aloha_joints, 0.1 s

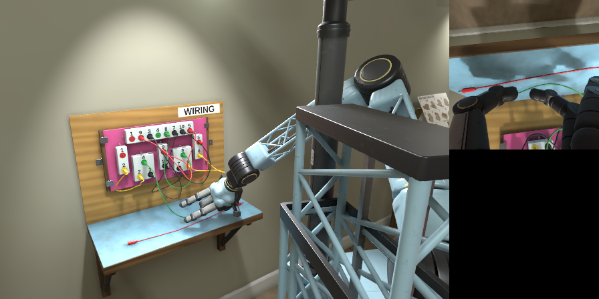R joints -67 52 61 117 -112 33 6, -254 682 780, -30 54 -79, -94 -33 13, 20, tips 0 -23 158, 30 122 159, 0 20 159, -30 125 157. Torso joints 334. Base. Camera -368 -366 1342, 14 95 -29, 99 -15 -1
[-1.165, 0.904, 1.064, 2.037, -1.960, 0.574, 0.105, 0.13, 0.000, -0.023, 0.158, 0.030, 0.122, 0.159, 0.000, 0.020, 0.159, -0.030, 0.125, 0.157, 0.334, 0.000, 0.000, 0.000]

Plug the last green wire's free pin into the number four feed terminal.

[-1.207, 0.911, 1.059, 2.010, -1.956, 0.564, 0.067, 0.14, 0.000, -0.024, 0.158, 0.030, 0.125, 0.157, 0.000, 0.021, 0.160, -0.030, 0.125, 0.157, 0.334, 0.000, 0.000, 0.000]
